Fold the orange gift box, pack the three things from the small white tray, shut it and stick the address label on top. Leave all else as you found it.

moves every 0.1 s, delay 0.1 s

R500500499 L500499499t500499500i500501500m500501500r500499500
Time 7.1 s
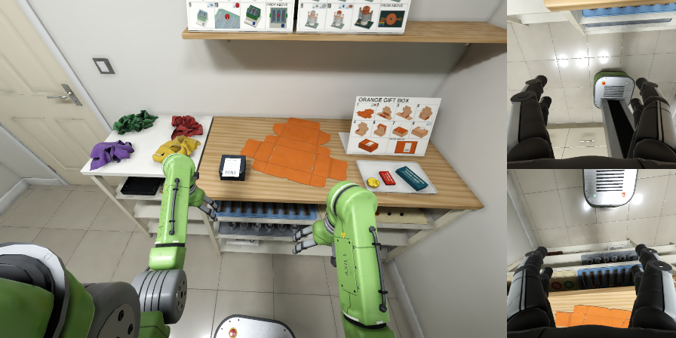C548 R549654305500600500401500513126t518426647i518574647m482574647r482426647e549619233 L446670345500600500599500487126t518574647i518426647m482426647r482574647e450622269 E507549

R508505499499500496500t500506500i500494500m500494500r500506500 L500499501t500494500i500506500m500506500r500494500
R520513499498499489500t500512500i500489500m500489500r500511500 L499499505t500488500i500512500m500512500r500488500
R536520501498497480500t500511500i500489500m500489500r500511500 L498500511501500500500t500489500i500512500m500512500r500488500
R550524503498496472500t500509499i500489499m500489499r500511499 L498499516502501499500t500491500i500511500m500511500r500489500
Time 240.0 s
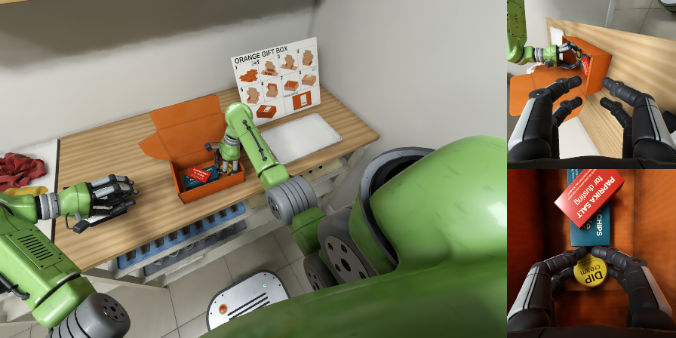C556 R469666362469594487461500592005t518487642i518508641m482531646r482466646e521611300 L409632317564559550453581464028t518522647i518478646m482478647r482522647e427614239 E474556

Rt500480504i500524505m500501500r500502500
Rt500472504i500532505m500510500r500492500
Rt500476502i500527503m500512500r500491500
Rm500512500r500489500
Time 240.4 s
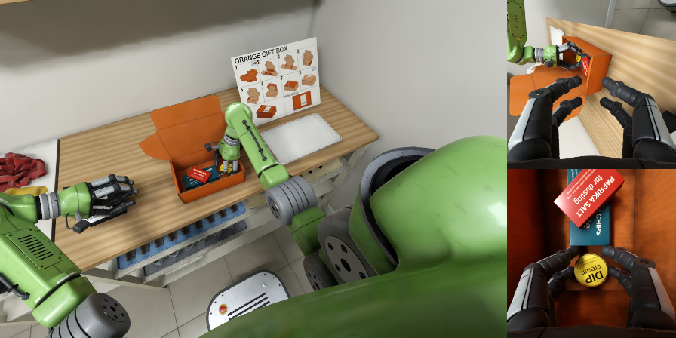C556 R469666362469594487461500592051t518465646i518532647m482535646r482464646e521611300 L409632317564559550453581464028t518522647i518478646m482478647r482522647e427614239 E474556

Rt500496500m500510500r500491500
Ri500503500m500508500r500493500
Rr500494500
Rm500504501
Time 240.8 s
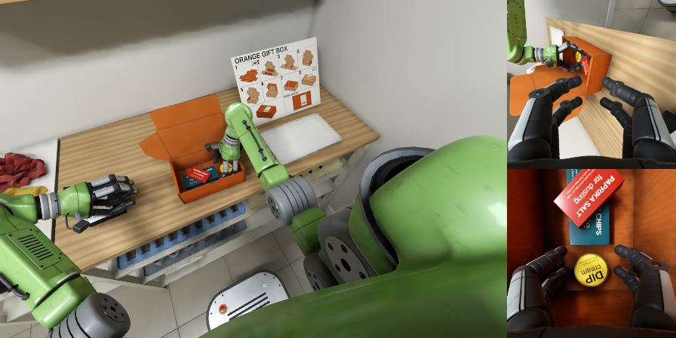C556 R469666362469594487461500592069t518457646i518542647m482545646r482456646e521611300 L409632317564559550453581464028t518522647i518478646m482478647r482522647e427614239 E474556

Rm500502501r500497501
Rm500501501r500499501
R501501499500499500500m500500501r500501501
hold
Rm500499500r500502500
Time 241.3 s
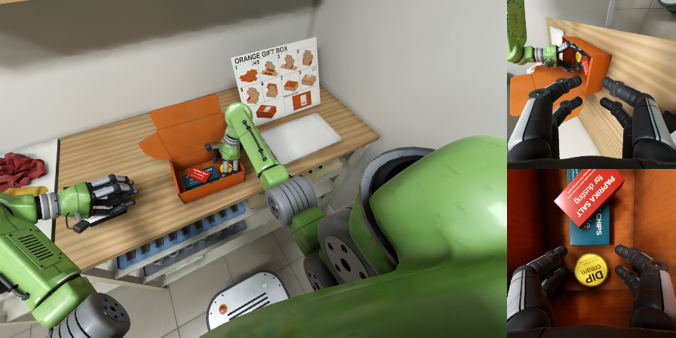C556 R469666362469594487460500592069t518457647i518543647m482546647r482453647e521611300 L409632317564559550453581464028t518522647i518478646m482478647r482522647e427614239 E474556

Rr500503500
Rm500498500r500504500
Rm500497500r500505500 L501499500
Rr500506500 L502499500
Rm500496500r500506500
Rm500496500r500506500
Rm500495500
Rr500505500
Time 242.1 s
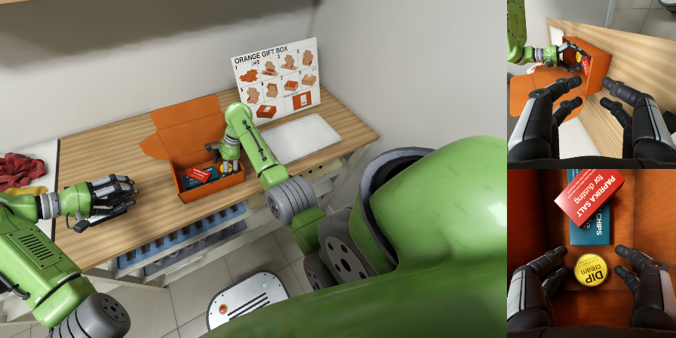C556 R469666362469594487460500592069t518457647i518543647m482544647r482457646e521611300 L409632317564559550453581464028t518522647i518478646m482478647r482522647e427614239 E474556

R501489499 L506495507505502506500
R501468499 L516486520513506517500
R500450499m500499500r500499500 L524479529517509525500
R501445498m500501500r500497500 L528477532518511528500
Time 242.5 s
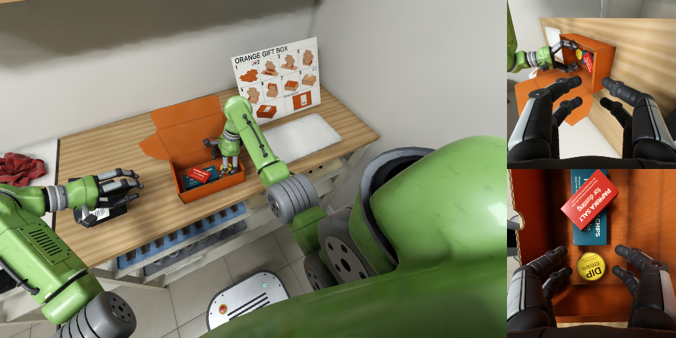C556 R469655362469594487460500592070t518457647i518543647m482541647r482460646e521605300 L415628324555563554435574480028t518522647i518478646m482478647r482522647e431617240 E474556

R507450499502494504500t500506500i500494500m500494500r500506500 L528477534517512530500
R516462501507482510500t500511500i500489500m500489500r500512500 L528477535515513530500
R522472502511474514500t500512500i500488500m500488500 L522481527511510524500
R525475502514471515500t500512500i500488500m500488500r500512500 L511489513
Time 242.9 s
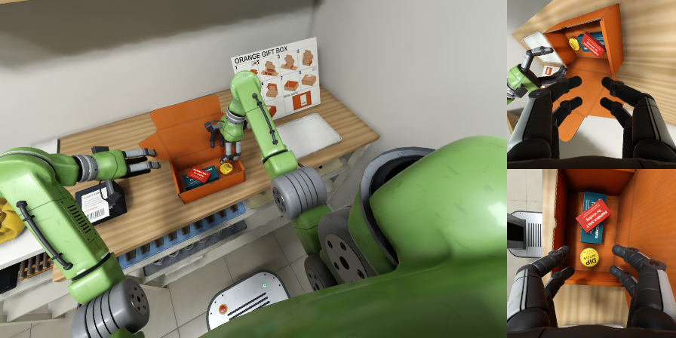C556 R475637362458590489439481577049t518468647i518533647m482531647r482469647e525600299 L425619339537571560409541508028t518522647i518478646m482478647r482522647e434619247 E474556

R525474502517472514500t500511500i500488500m500490500r500505500 L503497502502501503500
R524474501519473514500t500505500i500495500m500495500r500505500
R523475500520474513500t500504500i500495500m500496500r500504500
R523476500522476512500t500503499i500495499m500494499r500507499
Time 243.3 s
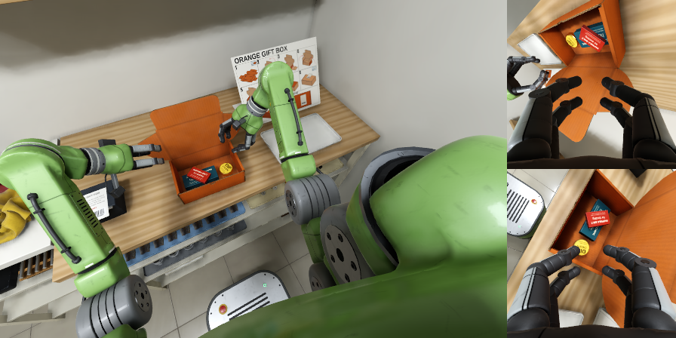C556 R483627363446584494423454544033t518476647i518525647m482524647r482475647e531602296 L425618339537570561409541508028t518522647i518478646m482478647r482522647e434619247 E474556

R523476501524477511500t500502500i500497500m500498500r500502500
R523477501525478510500t500504499i500495499m500495499r500505499
R523476501527479509500t500500501i500501500m500501500r500499500
R522477501528480507500i500501500 L500499499
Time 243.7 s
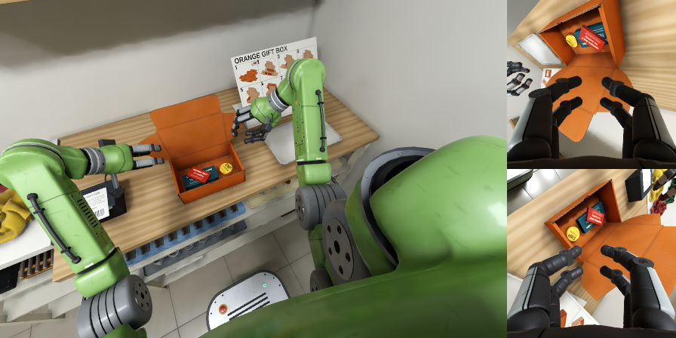C556 R493617364434575505425434498025t518479646i518521646m482520646r482479646e537605293 L425618339537570561409541508028t518522647i518478646m482478647r482522647e434619247 E474556

R521477500529481506500
R521477500530482505500t500499500
R521477500531484503500
R521478501532485501500
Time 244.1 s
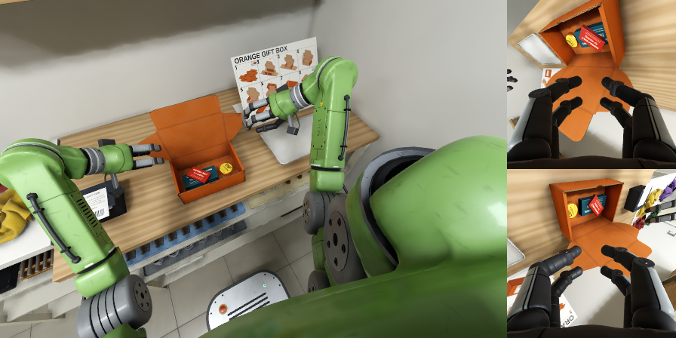C556 R501607365426565518436441451029t518478647i518522646m482522646r482477646e541609291 L425618339537570561409541508028t518522647i518478646m482478647r482522647e434619247 E474556

R516482500525489501500
R508491499512494500500
R502498499503498500500
hold
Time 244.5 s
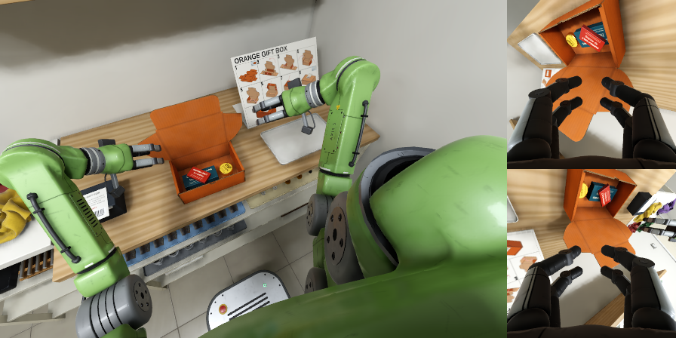C556 R506602366424560524443455432029t518477647i518522646m482522646r482477646e542612291 L425618339537570561409541508028t518522647i518478646m482478647r482522647e433619247 E474556

hold
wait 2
R499499498 L500499498
R499499498 L499500498
L499500498
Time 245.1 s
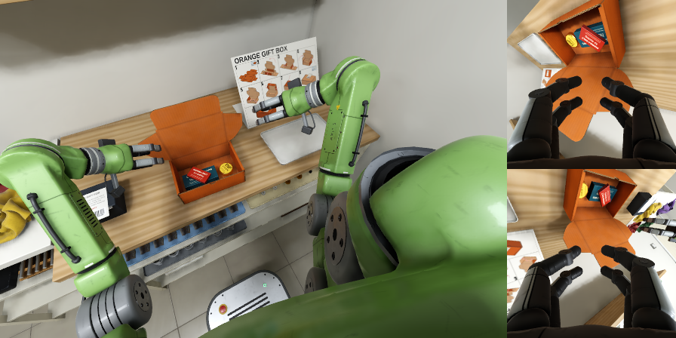C556 R505602366424560524443454432029t518477647i518522646m482522646r482477646e542612291 L425618339537570561409541508028t518522647i518478646m482478647r482522647e433619247 E474556

hold
hold
B496499503
B484495511
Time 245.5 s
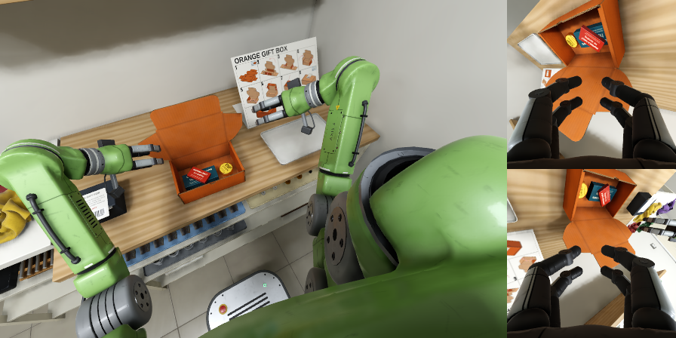C556 R506602365424560524443454432029t518477647i518522646m482522646r482477646e543612290 L425619339537571560409541508028t518522647i518478646m482478647r482522647e434619247 E474556

B471489521
B463487525
B467488522
B479493514
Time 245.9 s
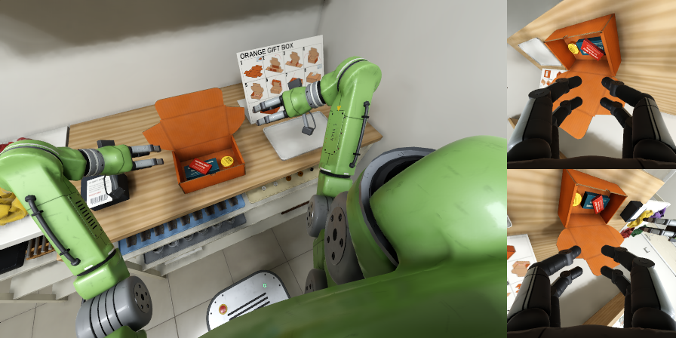C556 R506602365424560525443455432029t518477647i518522646m482522646r482477646e542612291 L425618339537570561409541508028t518522647i518478646m482478647r482522647e433619247 E474556

hold
L493506510
hold
hold
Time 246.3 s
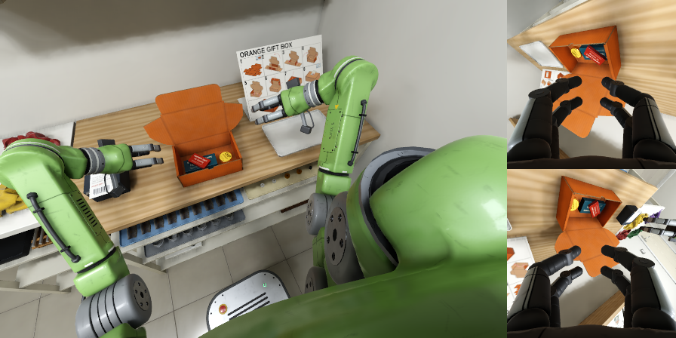C556 R505603366424560524443454432029t518477647i518522646m482522646r482477646e543612290 L425619339537571560409541508028t518522647i518478646m482478647r482522647e434619247 E474556

hold
hold
hold
hold
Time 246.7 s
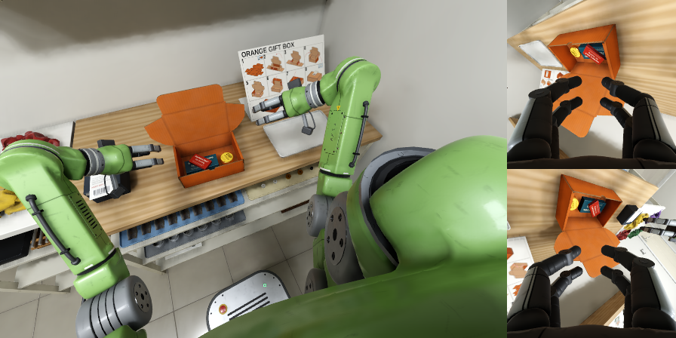C555 R505602366424560524443454432029t518477647i518522646m482522646r482477646e542612292 L425618339537570561409541508028t518522647i518478646m482478647r482522647e433619248 E474556

hold
hold
E503500
E522500
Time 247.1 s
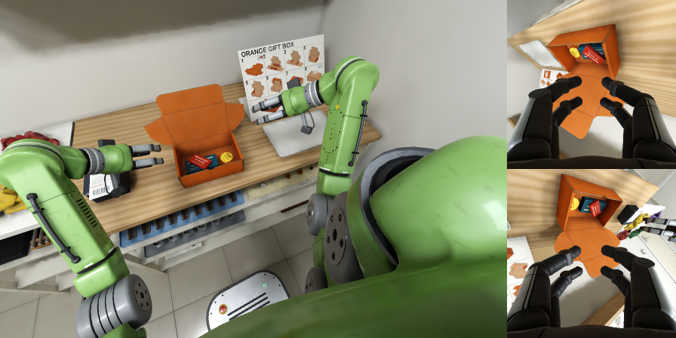C556 R506602366424560525442454433029t518477647i518522646m482522646r482477646e543612290 L426619339537571560409541508028t518522647i518478646m482478647r482522647e434619247 E474556

E551500
E580500
E592500
E582500
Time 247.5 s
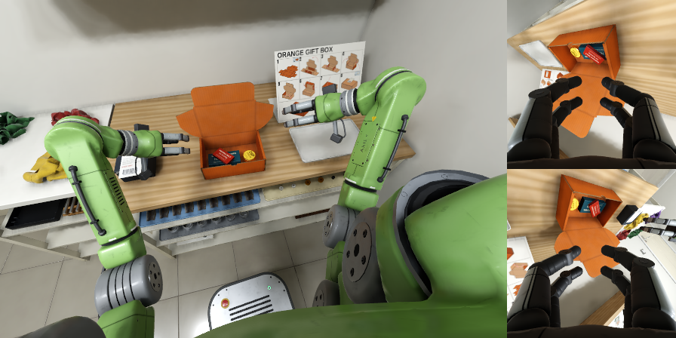C556 R540602359433560544427454450029t518477647i518522646m482522646r482477646e556612277 L456618355552570549414541532028t518522647i518478646m482478647r482522647e440619264 E489556

E553500
hold
hold
hold
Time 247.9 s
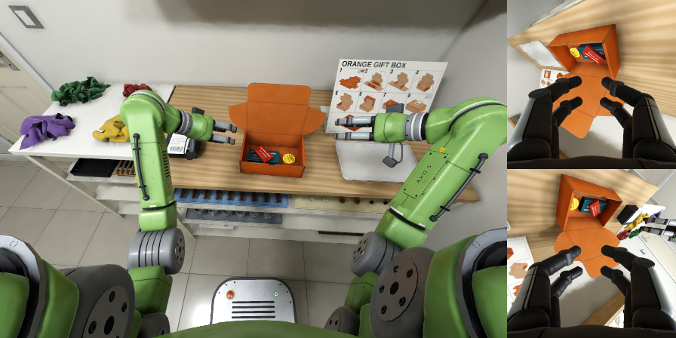C556 R563602349442560555419454464029t518477647i518522646m482522646r482477646e563612266 L479618360560570538422541547028t518522647i518478646m482478647r482522647e446619274 E500556

hold
hold
hold
R504502520496493495500 L496493513499506502500
R508504541493486491500 L492486527498511503500
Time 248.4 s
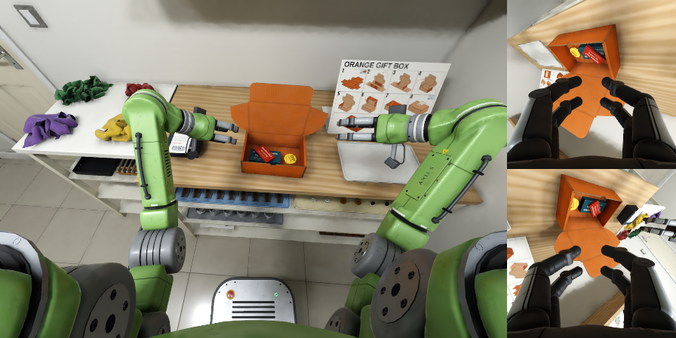C556 R563602350442561554419455464029t518477647i518522646m482522646r482477646e565610269 L479618361560571538422541547028t518522647i518478646m482478647r482522647e446617277 E500556

R509504552491483489500 L491483535498513504500
R509505552492483488500e515454556 L491485535498513504500
R507503547494484488500 L491483533499513504500
R504500527497490491500 L489480533500514505500e494460547
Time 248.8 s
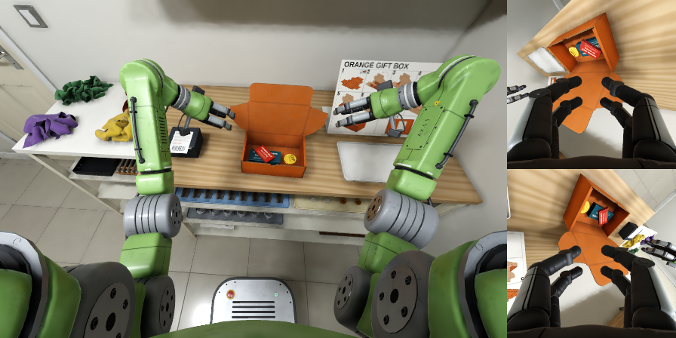C556 R567607370441575530424461449029t518477647i518522646m482522646r482477646e572593292 L475614374562575523431539561028t518522647i518478646m482478647r482522647e443603295 E500556

R500499508500496495500 L489480534500516506500
R497499504504493494500 L496485527504518507500
R493502511507485490500 L506496518509519509500e508476526
R491504516508480488500 L512505515511519510500
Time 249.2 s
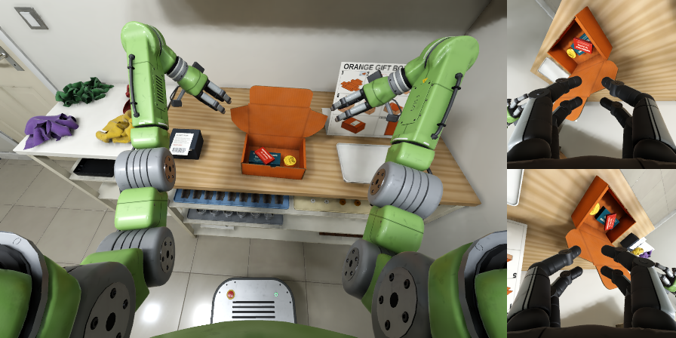C556 R567608377446581523428469438029t518477647i518522646m482522646r482477646e572590299 L473608388559580509445532577028t518522647i518478646m482478647r482522647e443588312 E500556

R492505518508480488500 L513506515511520511500
R492505518507480488500 L512506515511521511500
R491505516507479488500 L512506514510521510500
R490504515507478488500 L512506513510521509500
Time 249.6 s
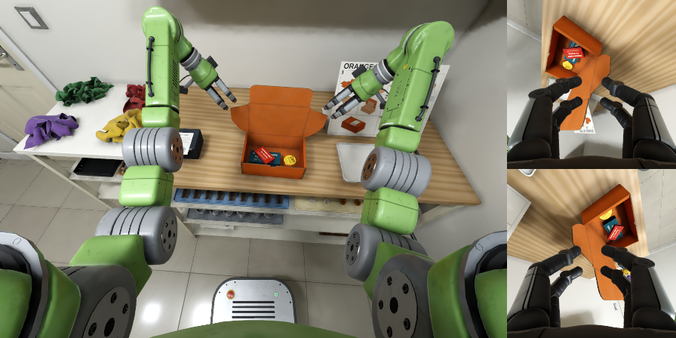C556 R564611384454587516447488416029t518477647i518522646m482522646r482477646e569588308 L478610394549587505469512594028t518522647i518478646m482478647r482522647e448583319 E500556

R491505514507479489500t500503499i500498500m500499500r500501500 L512506511509520509500t500498500i500502500m500502500r500498500
R491513509505487493500t500505499i500496500m500496500r500504500 L511515507507513506500t500495500i500505500m500505500r500495500
R490523504t500505500i500496500 L511525502503505503500
R490529500t500504500i500496500m500496500r500504500 L509531498501501501500t500496500i500505500m500505500r500495500
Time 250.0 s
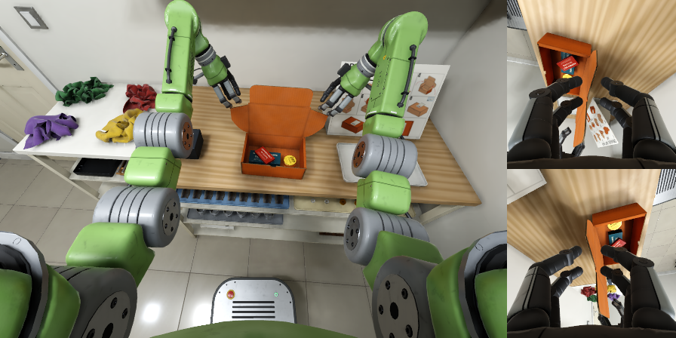C556 R561616390461591513468500405023t518481646i518520646m482520646r482479646e566592313 L483616399541591503491501600023t518519647i518480646m482480647r482520647e453583323 E500556

R490528500500500500500t500504500i500496500m500496500r500504500 L509528498t500497499i500504499m500505499r500495499
R494518499t500504500i500496500m500496500r500504500 L505519498t500498500i500501500m500501500r500499500
Rt500504500i500496500m500496500r500504500 Lt500495500i500504500m500505500r500495500
R499499498t500504500i500496500m500496500r500504500
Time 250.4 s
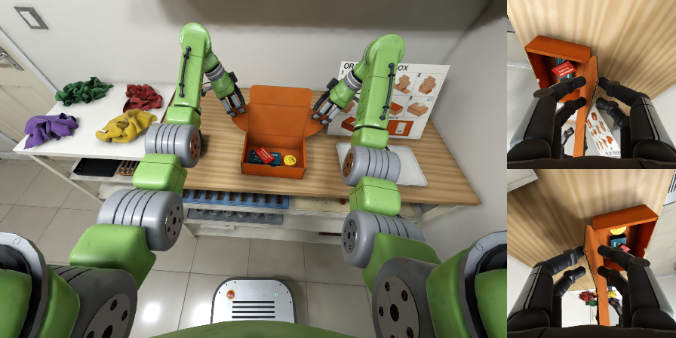C556 R558626391461591513468499405014t518486646i518516646m482516646r482484646e565598313 L486626399541591503492501600016t518515646i518484646m482485646r482516646e455588322 E500556

Rt500504500i500496500m500496500r500504500 L499499497t500495500i500504500
Rt500504500i500496500m500496500r500504500 Lt500495500i500505500m500500499r500495500
Rt500499500i500496500m500495500r500504500 Lt500495500m500499500r500495500
Ri500495500m500501500r500504500 Lt500501500i500504500r500495500
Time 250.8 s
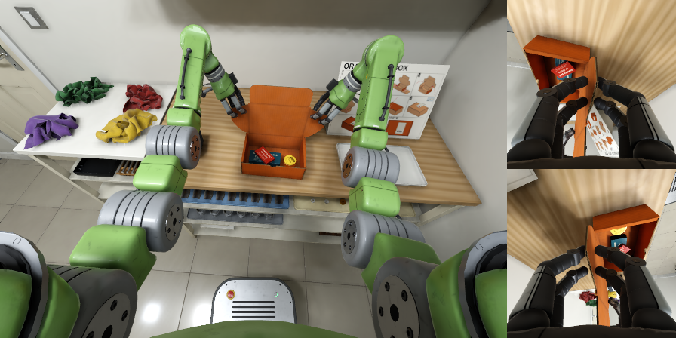C556 R558625391461591513468500405006t519489647i518511646m482512647r482489646e565598313 L486626399541591503491500600004t518509647i518489646m482486646r482510647e455588322 E500556

Ri500495500m500501500r500504500 Li500505500r500495500
Ri500495500r500504500 Lr500496500
Ri500496500r500504500 Lt500499500m500501500r500499500
Ri500499500m500498500r500501500 Lt500494498i500505497m500507497r500495497
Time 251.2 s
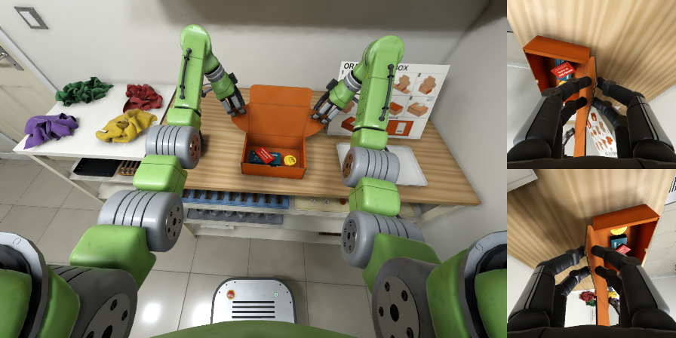C556 R558626391461591513468500405003t518487646i518506647m482513647r482492646e565598313 L486626399541591503491500600002t518512647i518493647m482486647r482505647e455588322 E500556

Rt500505498i500494497m500492497r500505497 Lt500490496i500511494m500513495r500489494
Rt500509496i500488493m500486494r500511494 Lt500488495i500515492m500517493r500485492
Rt500512495i500485491m500483492r500514492 Lm500515494r500487493
Ri500486493m500485493r500513494
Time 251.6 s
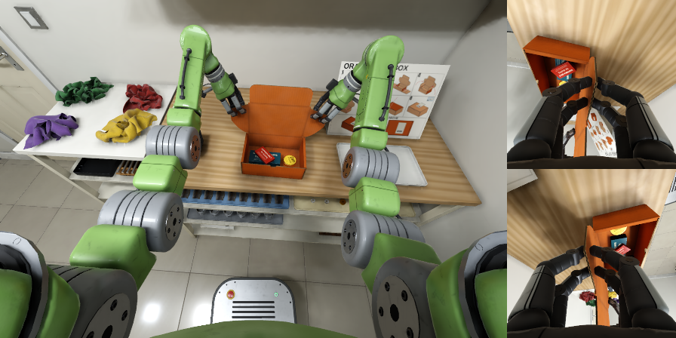C556 R558626391461591513468499405000t518489646i518504645m482510646r482495645e565598313 L486626399541591503491500600000t518509646i518494646m482489646r482503645e455588322 E500556

Rt500510496r500513494
hold
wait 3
R500498497 L499498496
hold
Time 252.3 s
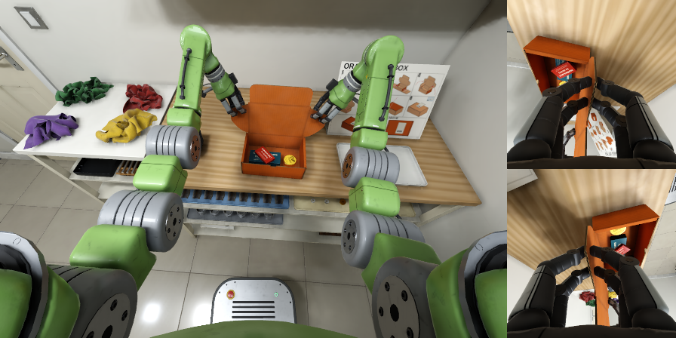C556 R558626391461591513468500405000t518490646i518504645m482510646r482495645e565598313 L486626399541591503491500600000t518508646i518494646m482489646r482503645e455588322 E500556

R500498497
hold
hold
R497498492500512500500 L500499492500488500500
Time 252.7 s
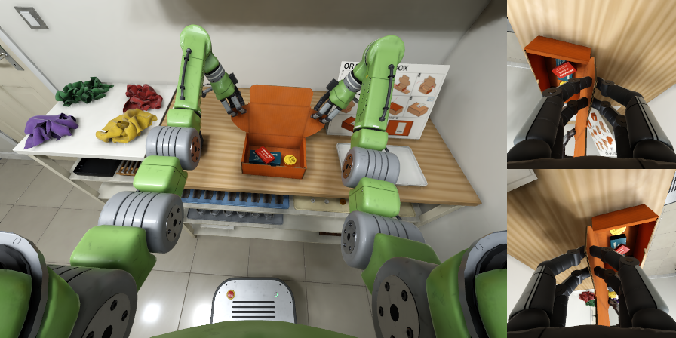C556 R558625390462591513466500406000t518490646i518504645m482510646r482495645e565598312 L486625398540591504490500599000t518508646i518494646m482489646r482503645e455589322 E500556

R495498487500524500500 L501499486500476500500
R493498483500529500500 L502498483500471500500
R491497484500529500500 L504497483500471500500
R490499488500529500500 L506499486500471499500
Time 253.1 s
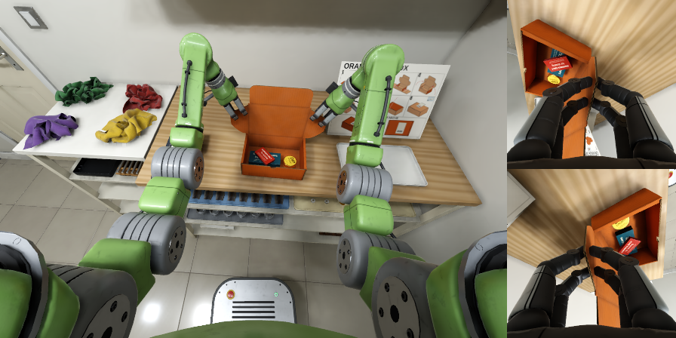C556 R556625385470592526435500424000t518489646i518503645m482509646r482495645e561607304 L486625394536592518455499589000t518509646i518495645m482489646r482503645e456601313 E500556

R489500493500529501500 L508500490499470499500
R488500495500529501500 L509500493499470499500
R488499495500529500500 L510500493500471499500
R487499495500529500500 L511499492500471500500
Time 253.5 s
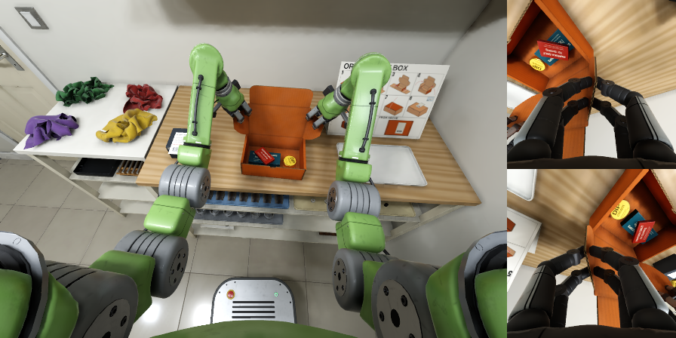C556 R553625383484592537409500458000t519489646i518503645m482509645r482494645e555612297 L488626391525591532422500562000t518509646i518495645m482490646r482504645e460607305 E500556

R487498496500529501500i500488494m500488495r500514493 L511498493500471500500
R487498498500529501500 L512499494500471499500t500489495i500513494m500511495r500485493
R487499499500529500500 L512499496501471499500
R486499500501529500500 L512499496500471500500
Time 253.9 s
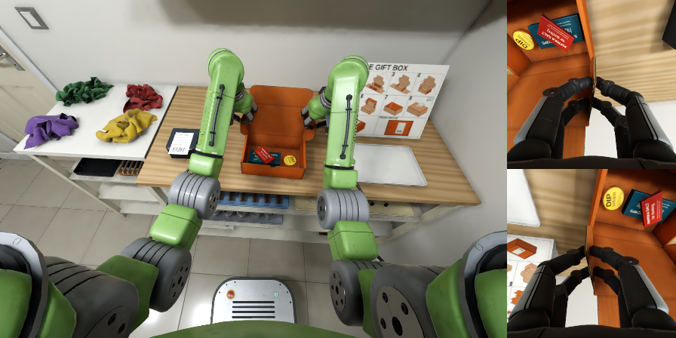C556 R549625383502592540400500505000t519489646i518504645m482508646r482494645e549613295 L492626390508591540402500519000t518508646i518495646m482491645r482505646e466608302 E500556

R487500498502527500500 L512500495502472500500
R490504489509517500500 L508504488510483498500
R492508480518506498500 L503508479518494497500
R493511475522501497500 L499511473522499497500
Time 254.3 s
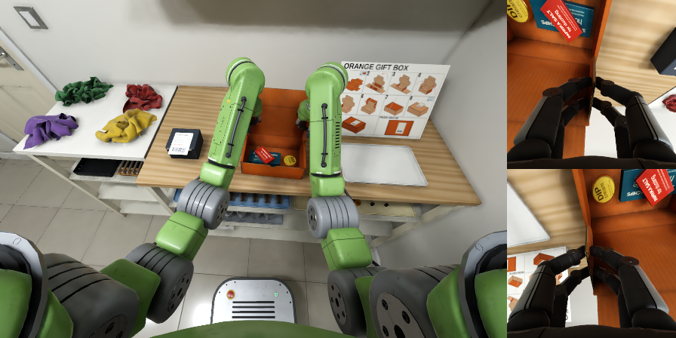C556 R547627378513583554403498526000t519490646i518504645m482508646r482494646e544621287 L494627384501583555400502498000t518508646i518494646m482491645r482505646e469615293 E500556

R494514475523499497500 L499514474523500497500
R495516478523499497500 L499516478523501497500
R496518480523498497500 L499519480523502498500
R496520482523497496500 L499520482523503499500
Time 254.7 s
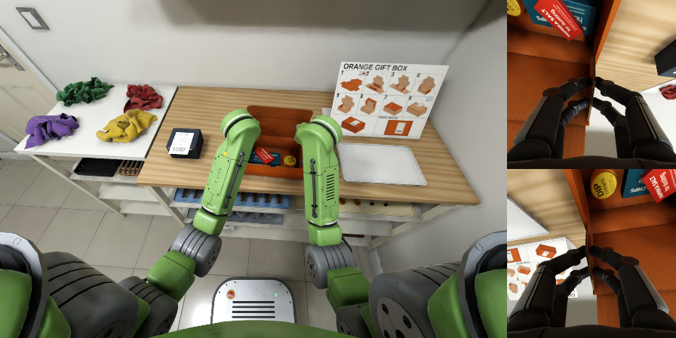C556 R546632371515564575403494525000t519490646i518504645m482508646r482494646e545637263 L493632378504564576400506499000t518508646i518494646m482491645r482505646e462634272 E500556

R497522483523497495500 L499522483524503499500
R498523485523496495500 L499523485524503500500
R499524487523496494500 L498524487524504501500
R499524488523496493500r500516492 L498524488524504502500
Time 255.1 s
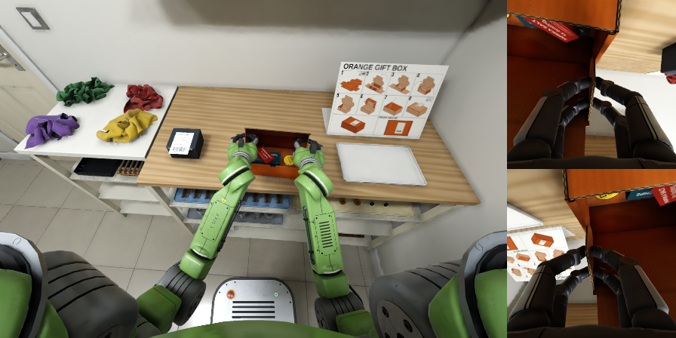C556 R546640366515536592402494519000t518490646i518504645m482508646r482494646e549644237 L492640372507536593400506505000t518508646i518494646m482491645r482505646e452643251 E500556

R499523489521496493500t500508496i500490495m500492496r500512494 L499523489522504502500t500492496i500511495m500508497r500488494
R498516493514497495500t500502499i500496498m500497499r500504498 L500516492514503501500t500498499i500504498m500503499r500496498
Rt500499500i500499500m500501500r500499500 L501507496506502500500t500501500i500501500m500499500r500501500
R498502499t500498500i500501500m500502500r500499500 Lt500502500i500499500r500501500
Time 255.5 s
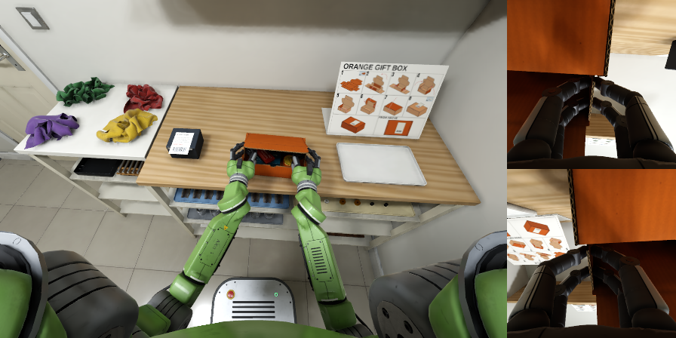C556 R545646363514516598401497514000t519489646i518505646m482508646r482492646e551645227 L491646369510516598401504510000t518509646i518493646m482490646r482506646e447646242 E500556

R499501499t500498500m500503500r500499500 Lt500502500i500498500m500498500r500501500
Rt500497500i500502499m500503500r500499499 Lt500502500i500498500m500497500r500501500
Rt500494500i500507499m500506500r500494499 Lt500505500i500493500m500494500r500507499
Ri500510501m500506501r500492500 L500500499t500506500i500492500m500494500r500510499
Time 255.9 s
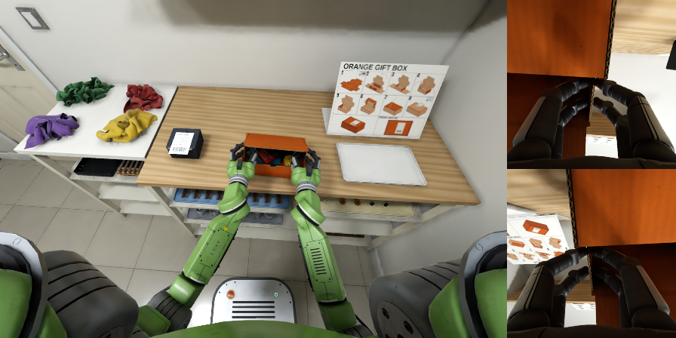C556 R545646363514516598401497514006t519485646i518507645m482512646r482489646e551645226 L491646369510516598401504510006t518512646i518491646m482487646r482509647e447646241 E500556

Rt500498501r500492501 Li500492500m500496501r500510500
Ri500506501m500503501r500496501 Lr500505501
hold
hold
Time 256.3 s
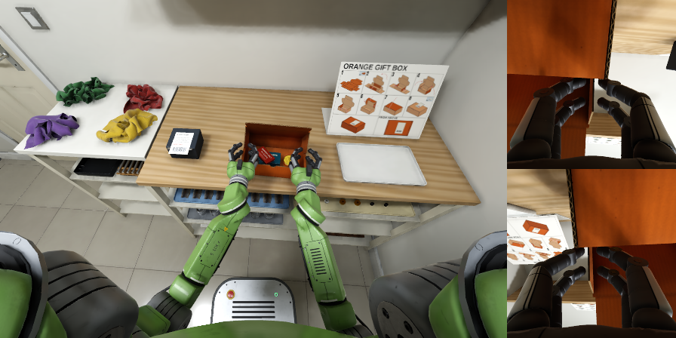C556 R545646363514516598401497514017t519483647i518516646m482516647r482482647e551645226 L491646369510516598401504510018t518517646i518483646m482483647r482518647e447646241 E500556

Ri500501500m500501500
hold
R500500500t500499500 L500499500
L501500500
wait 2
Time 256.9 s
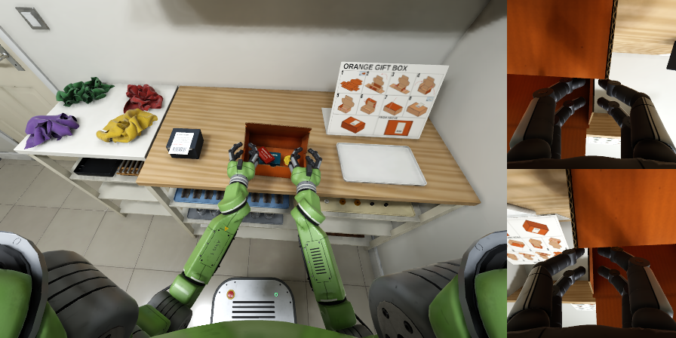C556 R545646363514516598401497514018t519482647i518517646m482517647r482482647e551645226 L492646369510516598401504510018t518517646i518483646m482483647r482518647e447646242 E500556

hold
R501500498498494502500 L498499498498506499500
R502500496495489504500 L497499497495511498500
R503498494495487505500 L496498496494513497500
R503497495495486505500 L496497496494514496500
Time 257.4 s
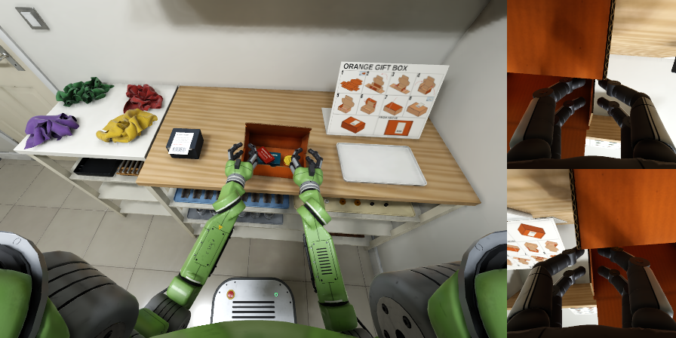C556 R546647362503521598400494505019t519482647i518517646m482517647r482482647e549643224 L491647369520520596402506520018t518517646i518483646m482483647r482518647e447644239 E500556

R503497495495485505500 L495497496494515497500
R502497496494484505500 L496498497493516497500
R501497493493482506500 L496498494492517495500
R502497489493480509500 L496497490491519493500
